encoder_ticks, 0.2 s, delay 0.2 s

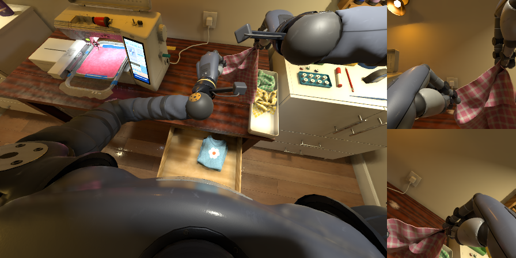R joints 121 41 -113 129 41 -74 100, 543 -111 540, 45 2 -89, 89 3 45, 0, tips 14 49 123, 23 55 127, 4 45 124, -12 47 121, -27 49 109. L joints 47 21 -72 127 -28 -90 101, 520 -16 472, 72 -40 -57, -69 -39 -60, 0, tips 12 -56 121, 22 -48 125, 2 -48 126, -12 -47 122, -28 -49 110. Torso joints 658. Base. Camera 110 12 802, 41 8 -91, 19 -98 0
3428,2511,763,3518,2514,1207,3182,0,14,49,123,23,55,127,4,45,124,-12,47,121,-27,49,109,2582,2283,1233,3494,1731,1021,3203,0,12,-56,121,22,-48,125,2,-48,126,-12,-47,122,-28,-49,110,658,0,0,2048

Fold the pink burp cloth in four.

3418,2571,753,3530,2469,1316,3122,0,20,82,103,19,31,115,5,37,120,-12,47,121,-27,49,109,2651,2366,1243,3531,1878,1106,3116,0,19,-82,105,19,-27,113,5,-36,119,-12,-47,122,-28,-49,110,659,0,0,2048
